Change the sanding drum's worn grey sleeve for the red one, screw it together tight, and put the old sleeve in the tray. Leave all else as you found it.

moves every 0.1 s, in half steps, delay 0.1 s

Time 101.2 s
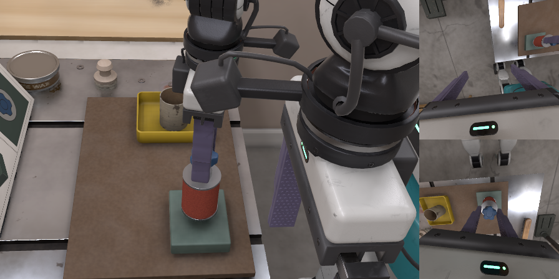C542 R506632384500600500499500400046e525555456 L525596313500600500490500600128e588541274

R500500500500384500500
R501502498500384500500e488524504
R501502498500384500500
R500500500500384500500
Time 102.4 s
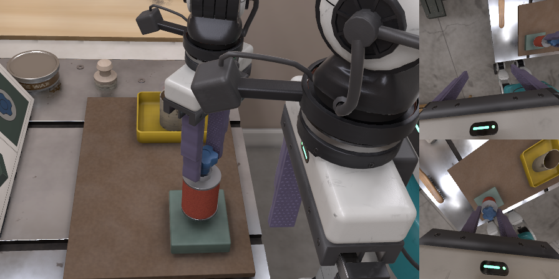C542 R506632384500600500544500590046e516574458 L525596313500600500490500600128e588541275

R500500500500388500500
R500500500502404501500
R500500500502426501460
R500500500500460500460
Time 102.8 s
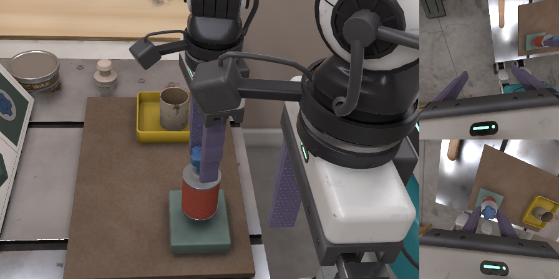C542 R506632384500600500464500593046e515578457 L525596313500600500490500600128e588541274

R500500500500488500460
R500502500500500500460
R500502500500502500490
R500502500500500500490
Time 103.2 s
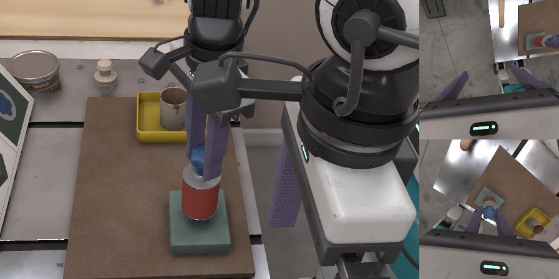C542 R506632384500600500448500585036e515579457 L525596313500600500490500600128e588541274

R500502500500506500490
R500502500500534500500
R500502500500564500500e506484502
R500502500500590500500
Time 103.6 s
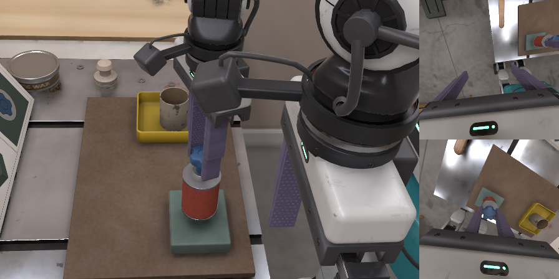C542 R506632384500600500464500593036e515578457 L525596313500600500490500600128e588541274

R500502500500606500500
R500502500500610500500
R500502500500610500500e508476501
R500502500500610500500
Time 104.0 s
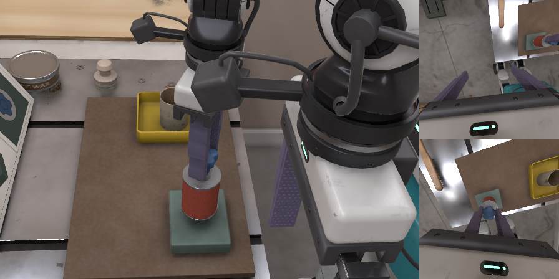C542 R506632384500600500541500591036e516574457 L525596313500600500490500600128e588541275

R500502500500612500500
R500502500500612500500
R500502500500610500500
R500502500500610500500e512472498
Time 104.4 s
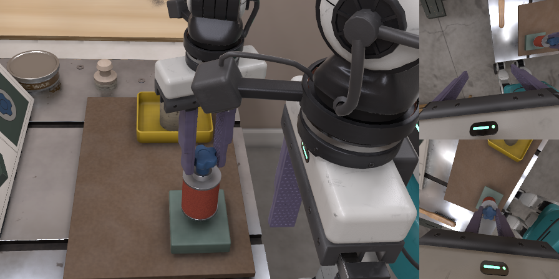C542 R506632384500600500596500528036e518569458 L525596313500600500490500600128e588541275

R500502500500610500500
R500504500500610500500
R500504500500612500500
R500506500500612500500
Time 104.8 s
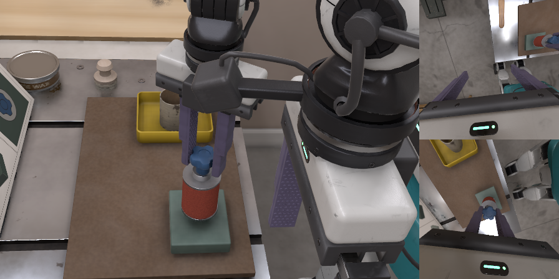C542 R506632384500600500584500446036e520564457 L525596313500600500490500600128e588541274

R500508500500610500500e515472495
R500510500500610500500e517470494
R500510500500610500500
R500512500500606500500
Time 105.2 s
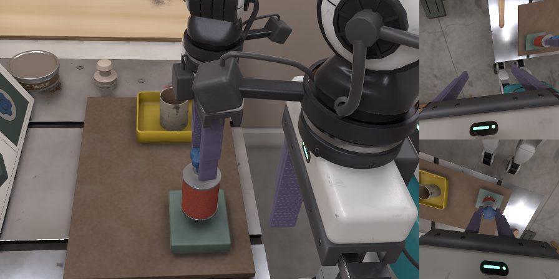C542 R506632384500600500515500401036e524558456 L525596313500600500490500600128e588541274

R500512500500602500500
R499512502500594500500
R499512502500586500500
R499512502500578500500e518476488
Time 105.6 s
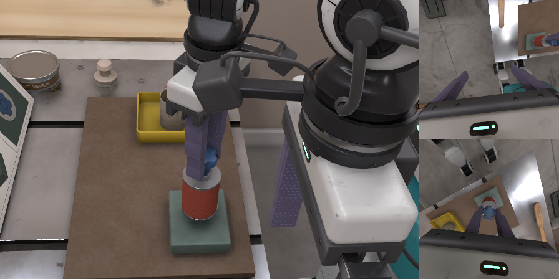C542 R506632384500600500444500417036e527552455 L525596313500600500490500600128e588541274

R499512502500572500500e517478485
R499512502502564501500
R499512502500554500500
R499510502500534500500
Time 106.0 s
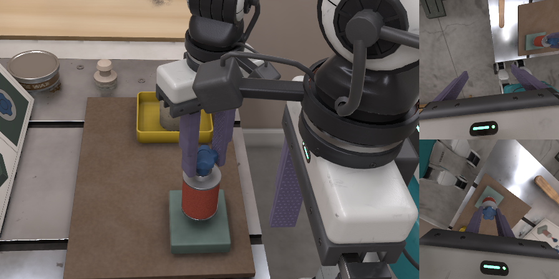C542 R506632383499600500412499452036e531548452 L525596313500600500490500600128e588541275

R499510502
hold
hold
R499506502501504498500
R499502502501502498523
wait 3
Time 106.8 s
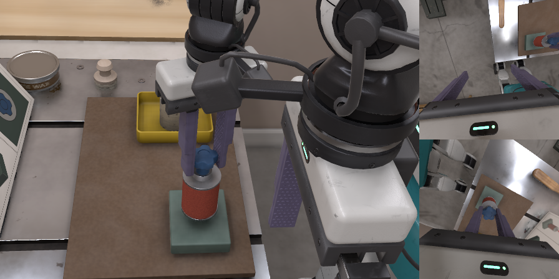C542 R506633384499600500409499459037e532547452 L525596313500600500490500600128e588541275

hold
R500500500500500500500
R501496498
R501484498
